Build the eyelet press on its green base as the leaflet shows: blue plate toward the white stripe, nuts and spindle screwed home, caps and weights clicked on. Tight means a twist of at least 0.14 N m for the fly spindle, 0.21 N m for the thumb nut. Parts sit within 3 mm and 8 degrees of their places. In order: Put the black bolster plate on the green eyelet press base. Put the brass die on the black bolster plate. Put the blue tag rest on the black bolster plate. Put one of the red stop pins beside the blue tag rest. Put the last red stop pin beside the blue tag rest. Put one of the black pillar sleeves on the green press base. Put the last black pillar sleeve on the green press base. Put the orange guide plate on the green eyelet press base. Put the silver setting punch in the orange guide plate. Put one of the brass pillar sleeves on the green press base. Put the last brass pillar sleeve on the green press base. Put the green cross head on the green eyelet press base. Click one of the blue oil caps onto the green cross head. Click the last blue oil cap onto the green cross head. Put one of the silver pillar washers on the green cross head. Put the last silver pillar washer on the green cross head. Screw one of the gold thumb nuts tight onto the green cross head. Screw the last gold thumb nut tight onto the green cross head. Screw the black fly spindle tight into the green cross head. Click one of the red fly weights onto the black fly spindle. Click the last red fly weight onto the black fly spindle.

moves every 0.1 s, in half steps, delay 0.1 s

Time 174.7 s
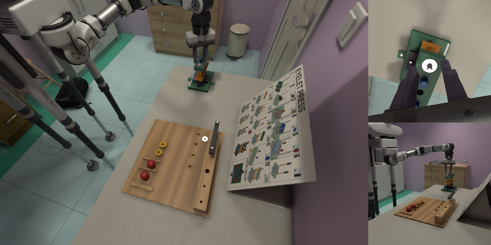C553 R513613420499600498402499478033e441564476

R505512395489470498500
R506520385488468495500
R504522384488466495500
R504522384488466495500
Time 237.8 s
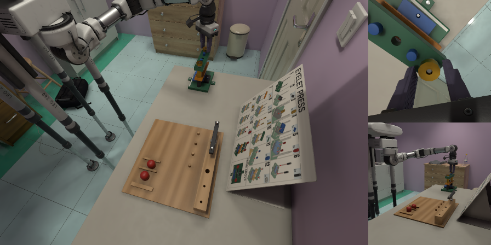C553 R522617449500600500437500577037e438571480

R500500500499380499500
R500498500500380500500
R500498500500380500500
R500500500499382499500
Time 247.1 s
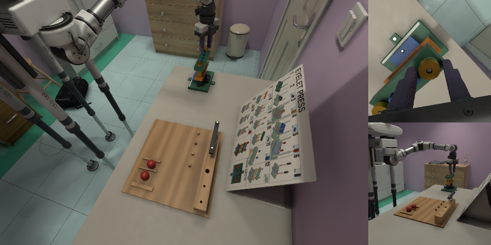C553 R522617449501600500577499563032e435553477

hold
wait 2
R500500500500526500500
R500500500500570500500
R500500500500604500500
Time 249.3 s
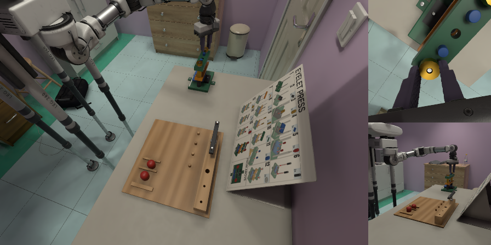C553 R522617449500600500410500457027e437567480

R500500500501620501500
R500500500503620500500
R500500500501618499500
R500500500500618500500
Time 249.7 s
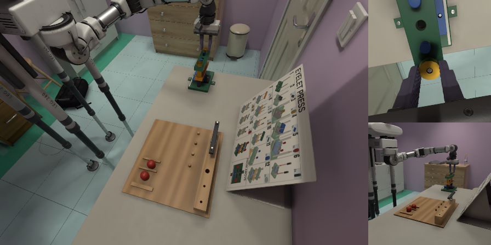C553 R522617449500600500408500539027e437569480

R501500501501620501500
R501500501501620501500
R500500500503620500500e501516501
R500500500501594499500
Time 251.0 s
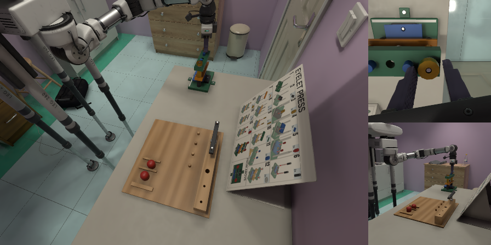C553 R522617450501600500510500600037e438573481

R500500500500410500500
R500500500500386500500
R500500500500382500500
R500500500499382499500
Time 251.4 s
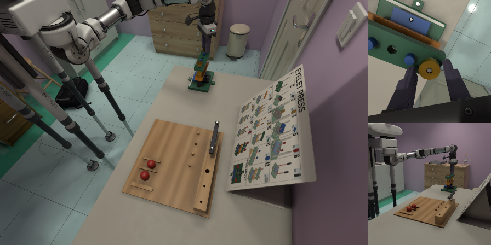C553 R522617449500600500459500591037e438572481

R500500500499382499500
R500500500497380500500
R500500500497380500500
R500500500500380500500
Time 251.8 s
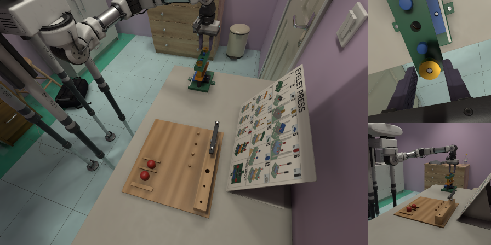C553 R522617449500600500405500530037e438570480

R500498500500382500500
R500498500499382499500
R500500500499382499500
R500500500499380499500
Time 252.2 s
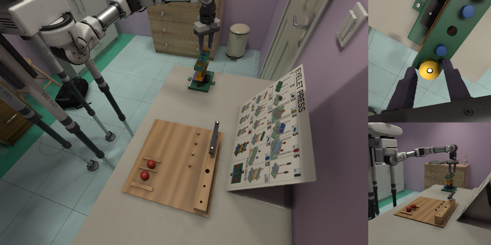C553 R522617449500600500414500448037e437568480

R500500500499380499500
R500500500499382499500
R500500500499382501500
R500498500499382501500
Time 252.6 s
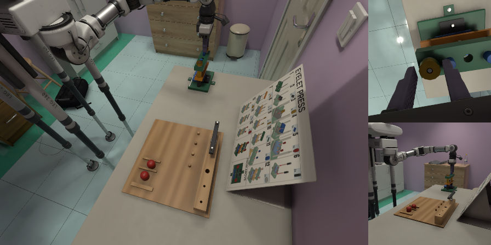C553 R522617449501600500482500402037e437565480

R500500500499380499500
R500500500499380499500
R500500500500382500500
R500500500500382500500
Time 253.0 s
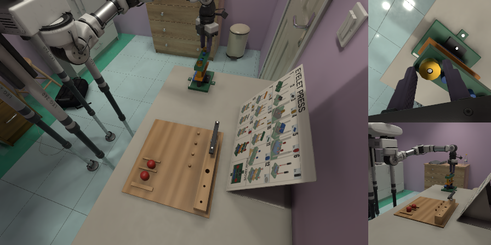C553 R522617449501600499562499422037e436562479

R500500500500382500500
R500498500499380499500
R500500500499380499500
R500500500497382500500
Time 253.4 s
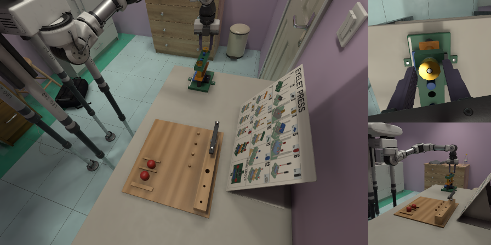C553 R522617449501600500600499494037e436557478

R500500500499390501479e501486493
R500498500500428500500
R500500500500470500500
hold
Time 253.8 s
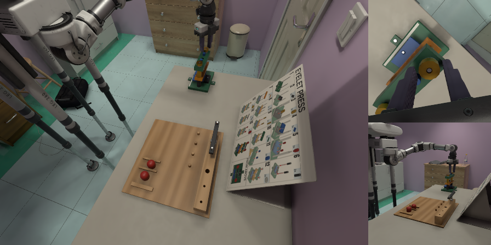C553 R522617449500600500579500562037e435554477

hold
hold
R500500500500508500500
R500500500500548500500
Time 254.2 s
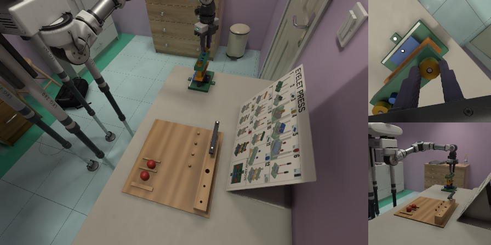C553 R522617449500600500577500564027e435554477

R500500500500590500500
R500500500500614500500
R500500500503618500500
R500500500503620500500
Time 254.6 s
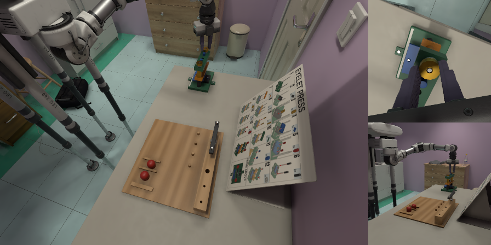C553 R522617449500600499599500516027e436557478

R500500500500620500500
R500500500500620500500
R500500500500618500500
R500500500501618501500
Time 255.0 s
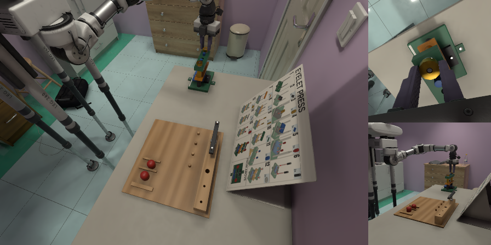C553 R522617449500600500577499437027e436561479

R500500500501620501500
R500500500501620501500
R500500500501620499500
R500500500501618499500
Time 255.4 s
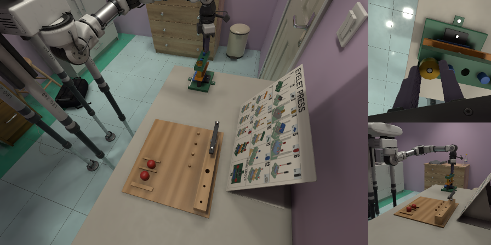C553 R522617449500600500504500400027e437564480

R500500500500618500500
R500500500501620501500
R500500500503620500500
R500500500503620500500
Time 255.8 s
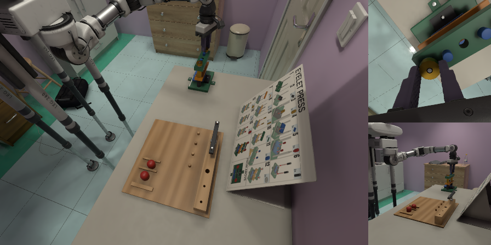C553 R522617449500600499428500431027e437567480

R500500500500620500500
R501500501500620500500
R500500503500618500500
R501500501503618500500
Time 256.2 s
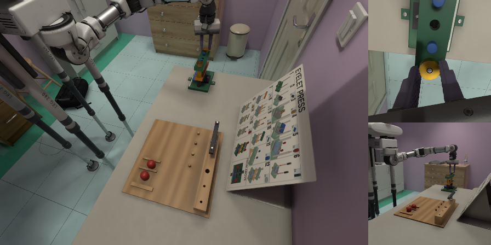C553 R522617449500600500400500509027e437569480

R501500501503618500500e501516501
R501500501501620499500
R501500501500620500500
R501500501500620500500
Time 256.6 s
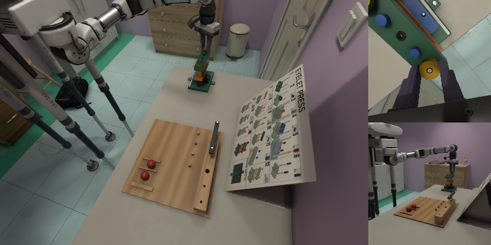C553 R522617449500600500440500580027e438572481

R501500501501610499500
R501500501501572499500
hold
hold
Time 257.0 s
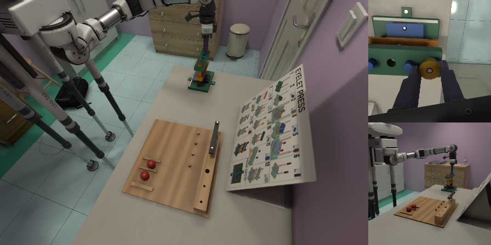C553 R522617449500600500508500600027e438573481

hold
R501500501500500500510
hold
hold
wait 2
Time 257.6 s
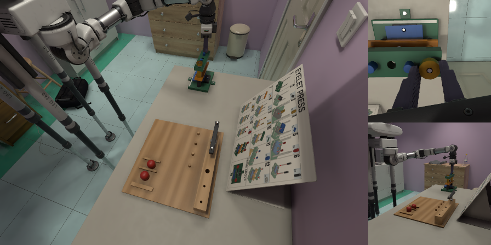C553 R522617449500600499511500599035e438573481

hold
R500500500500474500500
R500500500500430500500
R500500500500394500500
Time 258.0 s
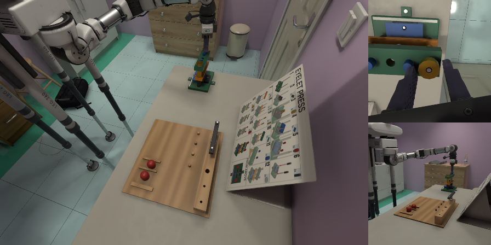C553 R522617449500600500499500600037e438573481

R499500499500382500500
R500500500500382500500
R500500500499382499500
R500500500499380499500
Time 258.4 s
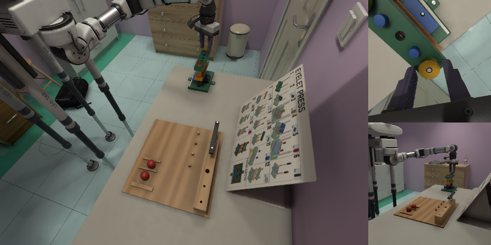C553 R522617450500600501426500567037e438571480

R500500500499380499500
R500500500499382501500
R500500500497382500500
R500500500499380499500
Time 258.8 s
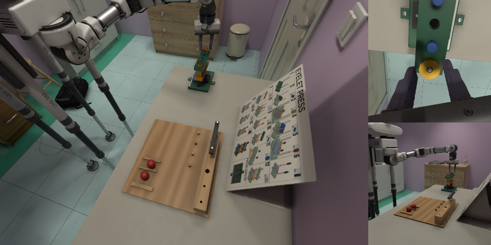C553 R522617450500600500401500489037e437569480

R500500500500380500500
R500498500500382500500
R500498500499382499500e497492500
R499500499499382499500
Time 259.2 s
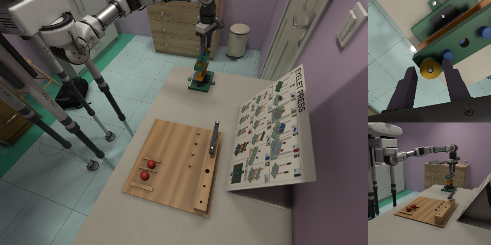C553 R522617449500600500443500418037e437566480

R500500500499380499500
R500500500500380500500
R500500500499382501500
R500500500497382500500
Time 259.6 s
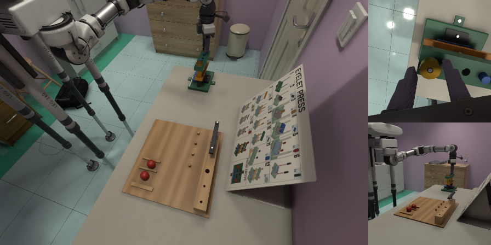C553 R522617449500600500524500403037e437564480

R500500500499380499500
R500498500500380500500
R500500500500382500500
R500500500500382500500
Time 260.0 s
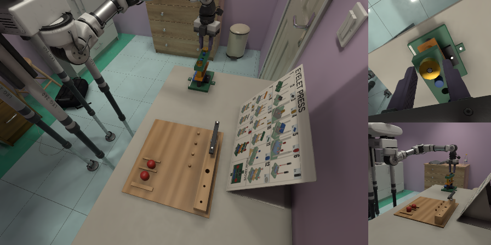C553 R522617450500600500588500453037e436560479

R500500500500382500500
R500498500499382499500e498486496
R500500500499380499500
R500500500499406499479
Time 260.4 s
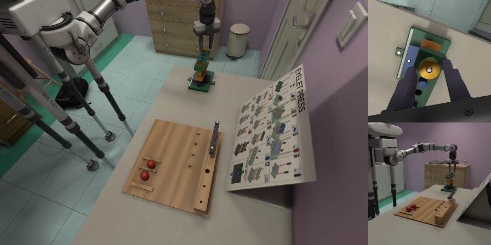C553 R522617449501600500594499535037e436557478

R500500500500452500500
R500500500
hold
R500500500500500500500
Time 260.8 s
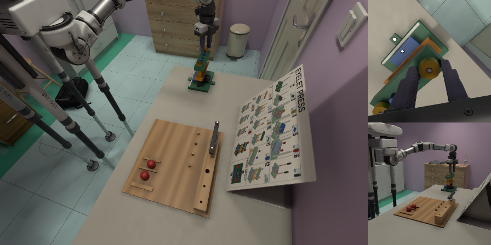C553 R522617449501600500578500563028e435555477

hold
R500500500500526500500
R500500500500570500500
R500500500500606500500
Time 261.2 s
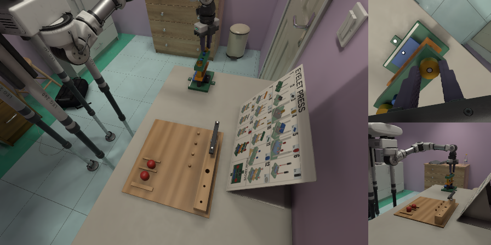C553 R522617449501600500585500553027e435555477

R500500500500618500500
R500500500501620501500
R500500500501620501500
R500500500501620501500
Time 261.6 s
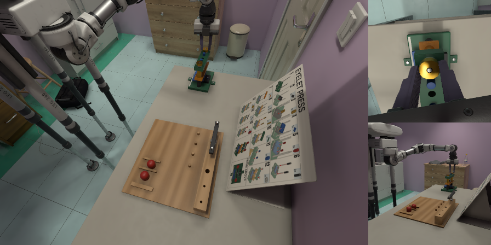C553 R522617449500600500596500473027e436559479

R500500500500620500500
R500500500500622500500
R500500500500622500500
R500500500501620499500
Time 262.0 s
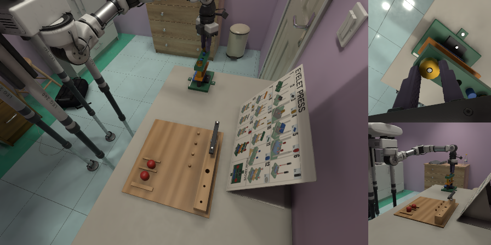C553 R522617449500600499542499409027e436563479

R500500500503620500500
R500500500503620500500
R500500500501620501500
R500500500501620501500
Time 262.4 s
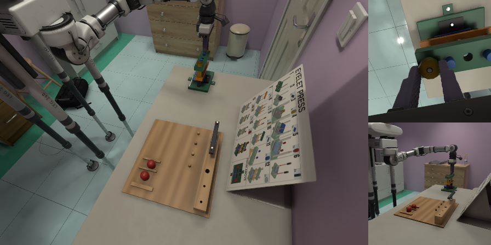C553 R522617449500600500459500409027e437565480

R500500500501620501500
R500500500500620500500
R500500500500622500500
R501500501500610500500
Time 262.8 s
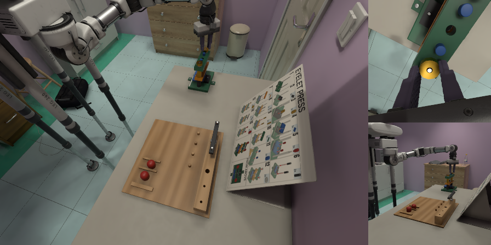C553 R522617449500600500404500470027e437568480

R501500501501588499500
R501500501501570499500
R500500500500564500500
R500500500500552500500
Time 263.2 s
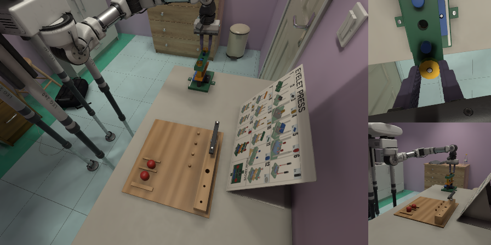C553 R522617449500600500405500530027e437569480

hold
R500500500501510499500
hold
hold
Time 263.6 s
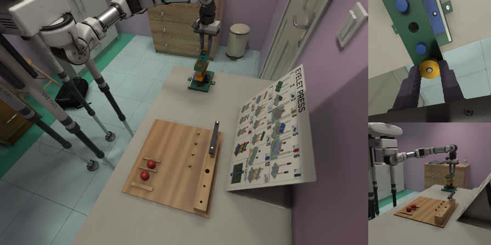C553 R522617449501600500411500545027e437570480

R500500500500502500510
hold
hold
hold
hold
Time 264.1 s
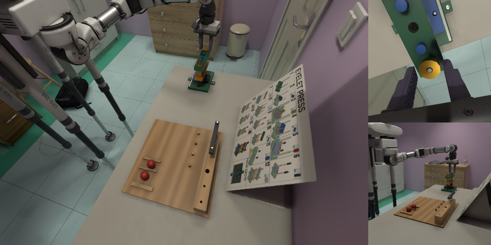C553 R522617449501600500411501546037e437570480

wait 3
R500486500
R501470496
R501460476
R500462450499498501500
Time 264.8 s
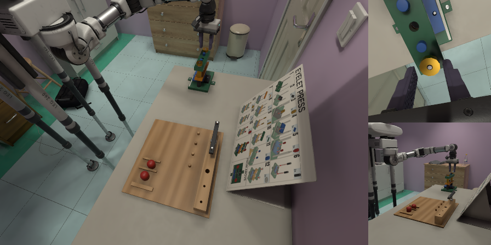C553 R522614449501600500411501546037e437568480

R500478418499496501500e529492475
R499498395501494501491e537500469
R498510378501494501500
R500510374500494500500
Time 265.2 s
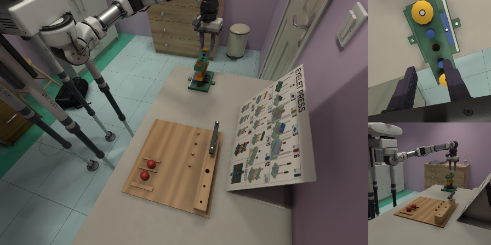C553 R522609434500600500410500544037e443566475

R498512376
R500514377500494500500
R500518377499494501500
R500520377497494500500
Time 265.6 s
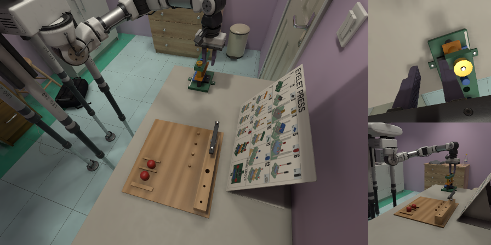C553 R522612409500600501408499540028e452566465

R500522377499494499500
R500520377500494500500
R500520377500494500500
R498520378500494500500
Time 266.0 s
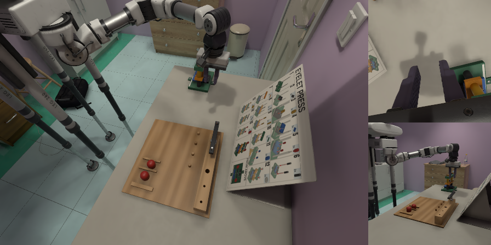C553 R522616383499600501407499536028e462567451

R498520378499494499500
R500520377499494499500
R500522377500494500500
R498522378500494500500
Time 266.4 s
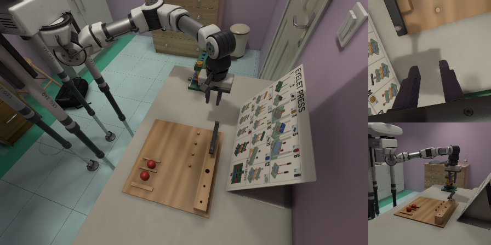C553 R521620358499600501405499532028e470568432

R499524390
R501526405499496499500
R501530438
R499528469
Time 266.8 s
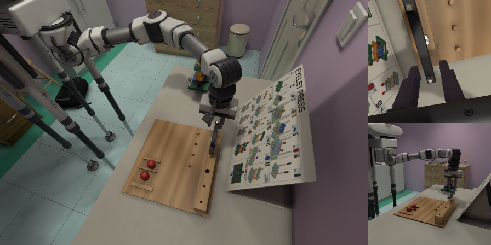C553 R521625335499600501404499529028e474571412

R500518492
hold
hold
hold
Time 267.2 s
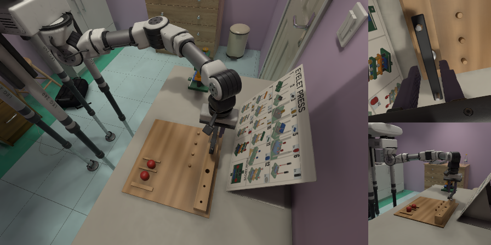C553 R521629331499600501404499528028e474573408

R500508500
R500516500
R500526500
R500526500
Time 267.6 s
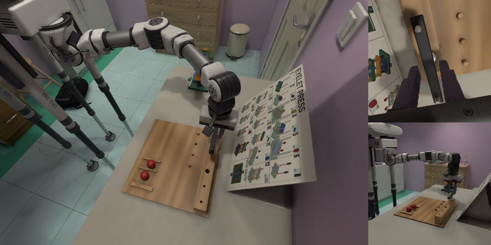C553 R521631331499600500404499528028e474574408

R500522500
R500514500
R500508500
hold
